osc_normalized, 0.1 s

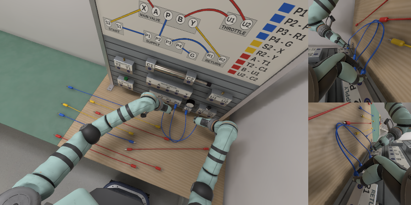R 659 -255 86, 57 -5 -82, 2 100 -5, 2, tips 12 30 105, 13 51 106, 6 37 55. L 664 -60 87, 58 3 -82, 2 100 5, 3, tips 12 -28 104, 14 -50 106, 6 -38 55. Base. Camera 256 -41 809, 50 7 -86, 31 -94 11

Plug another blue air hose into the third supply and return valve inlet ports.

[0.020, -0.005, 0.013, 0.000, -0.009, 0.028, 1.00, 0.000, 0.000, 0.000, 0.000, 0.000, 0.000, 0.000, 0.000, 0.000, 0.015, -0.006, 0.007, -0.004, 0.006, -0.007, 1.00, 0.000, 0.000, 0.000, 0.000, 0.000, 0.000, 0.000, 0.000, 0.000, 0.000, 0.000, 0.000]
